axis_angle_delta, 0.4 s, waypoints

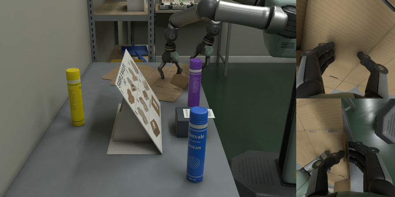R 459 -46 61, 30 -5 -95, -94 14 -31, 6, tips 0 -11 139, 23 12 144, 0 12 143, -23 13 143. L 605 11 19, -1 0 -100, 96 29 -1, 59, tips 0 40 144, 23 -36 146, 0 -37 146, -23 -37 146. Base. Camera 378 1672 624, 19 -89 -40, -98 -21 -1

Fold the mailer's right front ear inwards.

right position: 0.2 -1.4 -0.1; rotation: 0.01 0.01 1.00 4.0; gripper: 0.0; thumb: 0.0 1.3 -0.5; index: 0.0 -1.3 -0.4; middle: 0.0 -1.1 -0.3; ring: 0.0 -1.1 -0.3
left position: -0.1 -0.6 -0.6; rotation: -0.06 0.21 0.98 3.1; gripper: 6.0; thumb: 0.0 0.0 0.1; index: 0.0 0.0 0.1; middle: 0.0 -0.1 0.1; ring: 0.0 -0.1 0.1
base: 0.0 0.0 0.0
